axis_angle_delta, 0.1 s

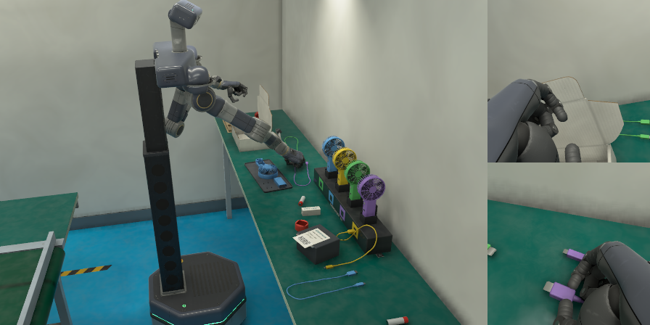R 579 118 -4, 12 40 -91, 96 -28 0, 5, tips 19 32 106, 18 60 107, 6 44 72, -10 40 63, -21 39 57. L 351 350 305, 44 -16 -88, -86 -34 -37, 17, tips 17 -25 106, 17 -70 108, 6 -44 74, -10 -40 66, -22 -39 59. Base. Camera -78 -1961 1051, 16 89 -43, 98 -20 -4

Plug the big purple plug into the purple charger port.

right position: -0.1 -0.1 0.1; rotation: -0.53 0.83 -0.17 0.2; gripper: 0.0; thumb: 0.0 1.3 -0.7; index: 0.2 -1.4 -0.7; middle: 0.0 0.0 -0.3; ring: 0.0 0.0 -0.3; little: 0.1 0.0 -0.3
left position: 0.1 0.0 0.0; gripper: 1.7; thumb: 0.0 0.0 0.0; index: 0.0 0.0 0.0; middle: 0.0 0.0 0.0; ring: 0.0 0.0 -0.1; little: 0.0 0.0 0.0
base: 0.0 0.0 0.0
